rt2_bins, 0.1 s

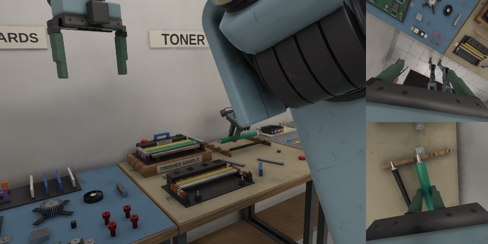R 596 -448 58, 38 -11 -92, 88 -25 39, 23. L 426 284 387, 0 0 -100, 0 -100 0, 110. Base. Camera -39 533 384, 68 -70 -21, -73 -69 -5

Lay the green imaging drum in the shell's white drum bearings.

0 124 139 134 128 127 128 216 128 128 128 128 128 128 0 128 128 128
